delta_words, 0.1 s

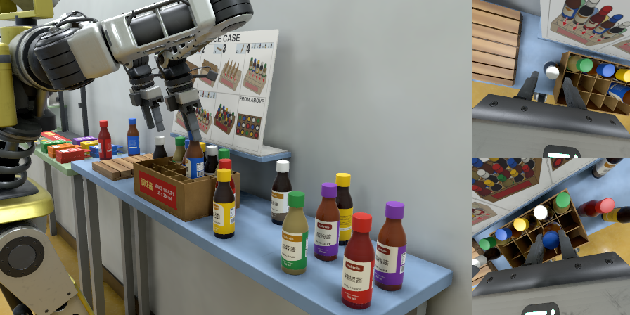R -106 198 1098, 24 96 11, 39 0 -92, 29. L -240 206 1287, 20 97 16, 62 0 -79, 50. Base. Camera 390, 0 23 97, 100 0 0

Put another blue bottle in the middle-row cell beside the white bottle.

R down 25 tipaway 0 close 29 L right 5 down 19 B500500500
